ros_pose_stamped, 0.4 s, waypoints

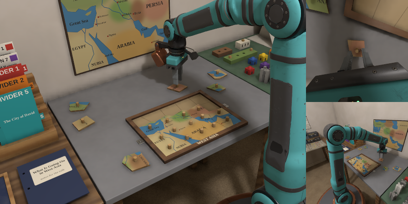R 613 224 45, 0 -1 -100, -82 57 0, 28. Camera -534 419 702, 83 -6 -55, -11 -99 -6
pose: {position: {x: 0.6126, y: 0.2242, z: 0.0447}, orientation: {x: 0.462, y: -0.887, z: 0.002, w: 0.002}}
gripper: {position: 0.0284}

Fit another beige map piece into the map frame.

pose: {position: {x: 0.6146, y: 0.2253, z: 0.0207}, orientation: {x: 0.461, y: -0.887, z: 0.002, w: 0.001}}
